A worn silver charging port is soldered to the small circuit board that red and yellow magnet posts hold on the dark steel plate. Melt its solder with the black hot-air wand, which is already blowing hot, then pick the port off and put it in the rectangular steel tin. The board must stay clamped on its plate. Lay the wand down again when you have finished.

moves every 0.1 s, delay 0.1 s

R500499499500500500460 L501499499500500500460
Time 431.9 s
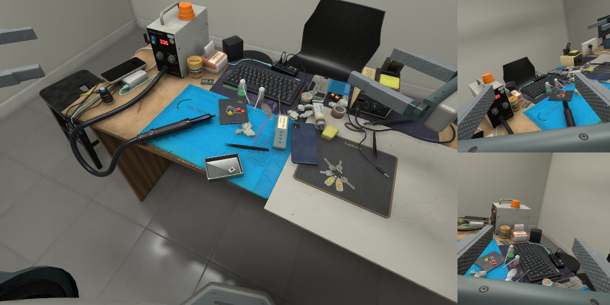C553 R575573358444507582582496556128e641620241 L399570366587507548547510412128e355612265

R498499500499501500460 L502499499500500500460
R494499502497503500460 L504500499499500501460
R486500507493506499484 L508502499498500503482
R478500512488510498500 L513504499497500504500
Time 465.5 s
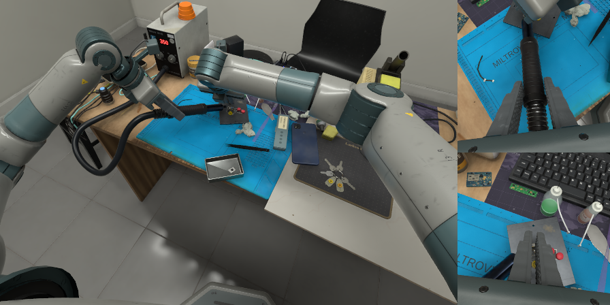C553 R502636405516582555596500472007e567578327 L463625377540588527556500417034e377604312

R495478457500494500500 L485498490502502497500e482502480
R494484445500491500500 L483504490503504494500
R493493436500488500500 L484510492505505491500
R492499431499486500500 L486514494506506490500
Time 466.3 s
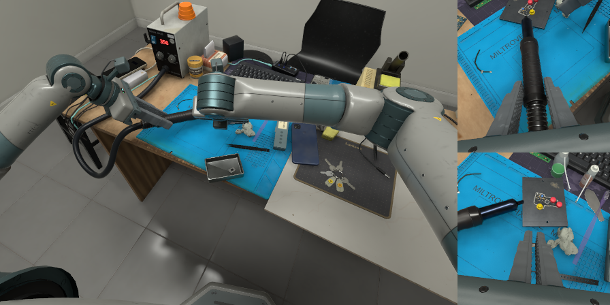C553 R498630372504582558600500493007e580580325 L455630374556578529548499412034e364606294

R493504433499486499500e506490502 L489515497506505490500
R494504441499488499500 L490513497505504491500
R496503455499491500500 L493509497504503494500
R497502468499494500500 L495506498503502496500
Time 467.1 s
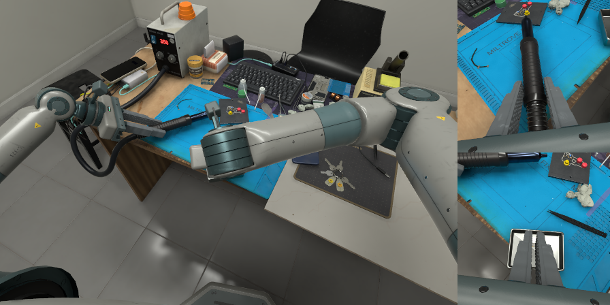C554 R494632341492582557599500513007e581579323 L449638371570565531540500409034e359610279

hold
hold
R502502499 L501499499501500500500
R503506498 L501501499
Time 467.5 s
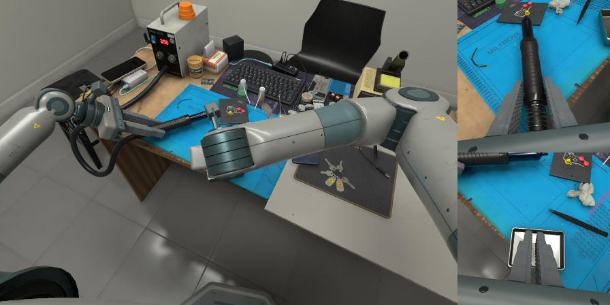C554 R494632341492582556599500514007e581580323 L449638371570564531540500409034e359610279

R504512498 L501503499
R504517498 L501505499
R503518498 L501506499
R503517498 L501506499
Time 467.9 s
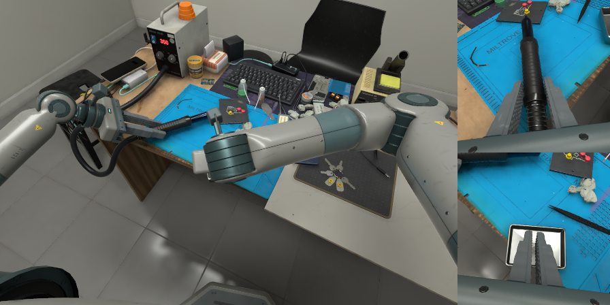C554 R495636341492582556599500514007e582582323 L449639371570564531540500408034e359610278

R502513499 L501505498
R501509499 L501504498
R500505499500499500500
hold
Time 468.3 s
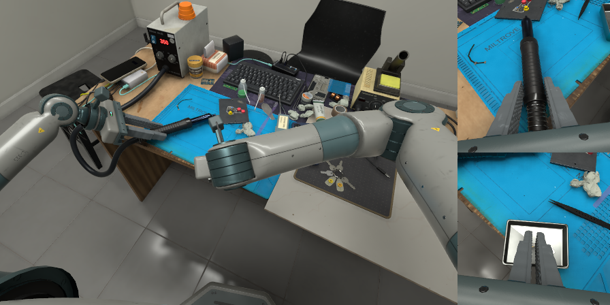C554 R495641341492582556599500514007e583585321 L449641371570564531540500409034e359611278

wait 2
R501499499
hold
R501499499500500500516 L501499499501500500528
hold
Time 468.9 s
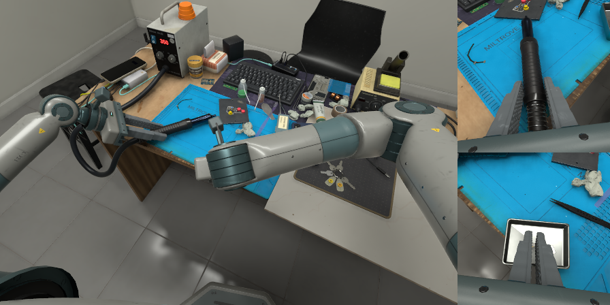C554 R495641341492583556599500515007e583585321 L449642371570564531540500409034e359612278

hold
hold
hold
hold
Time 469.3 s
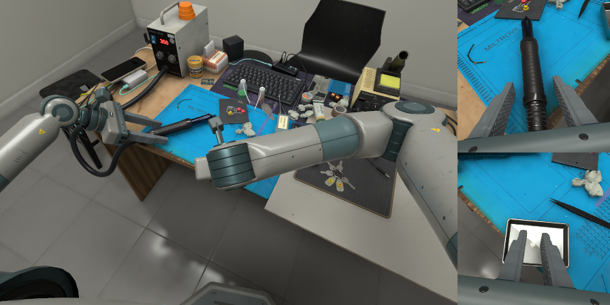C553 R495641341492583556599500515023e583585321 L449642371570564532540501409062e359612277

R500493499 L500493499
R501486498e498490503 L500486499
R501474496e498481506 L496475497
R501464493e497466510 L492467495
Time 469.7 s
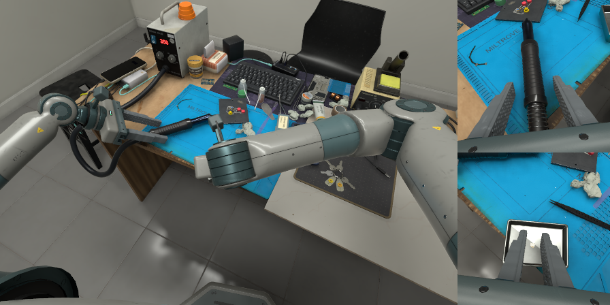C554 R495639340492583556599500515023e583584322 L449639371570564532540501409062e359611278

R502457487e495455512 L485461492
R503455483e494448512 L481460490
R504462483e494452509 L481466490
R503472487e494461506 L486475492
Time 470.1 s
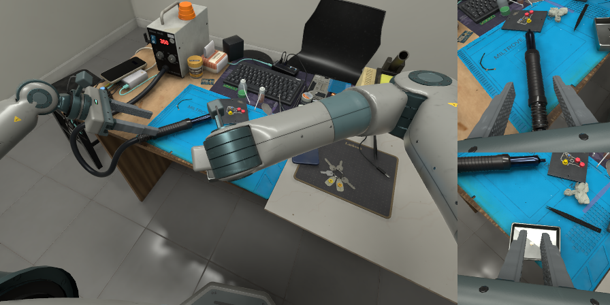C554 R496626337491582556599500515023e582572325 L444628369570564532541501409062e354604277

R502483492 L493485495
L497492497
hold
hold
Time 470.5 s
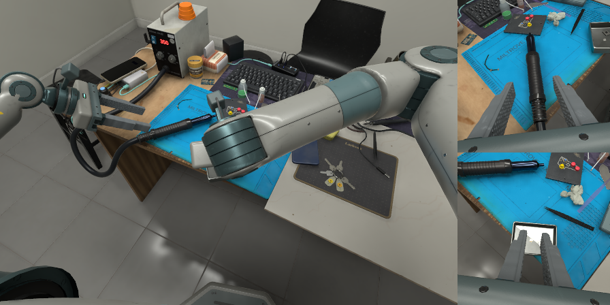C553 R496621335492583556599500515023e581563327 L442623368570564532540501409062e351599276

hold
hold
hold
hold
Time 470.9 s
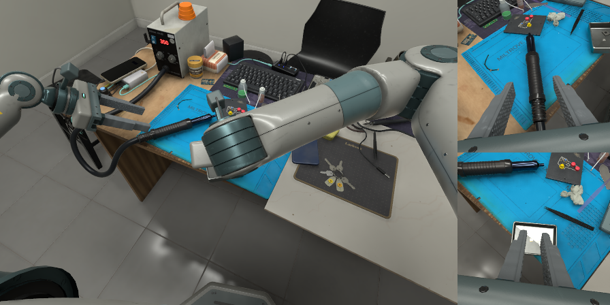C553 R496621334492583556599500515023e581562327 L441623368570564532540501409062e351599275

hold
hold
hold
hold
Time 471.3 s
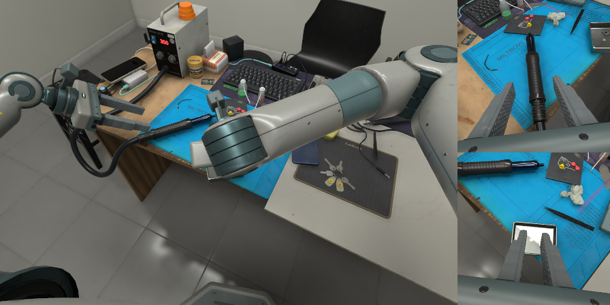C553 R496621334492583556599500515023e581562327 L441623368570564532540501409062e351599275

done
